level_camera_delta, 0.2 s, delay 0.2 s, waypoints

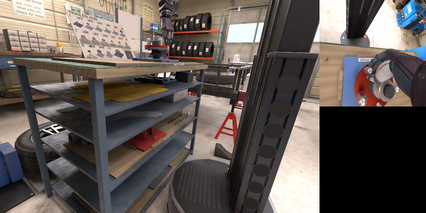R 37 -92 925, -11 92 36, 28 38 -88, 16, tips 9 24 104, 20 54 104, 5 52 104, -8 34 52, -18 34 47. Base. Camera 891, 2 30 95, 100 -5 0

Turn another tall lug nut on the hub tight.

R501500500499518501515t504491500i500506501m500508500r500500502l501499502
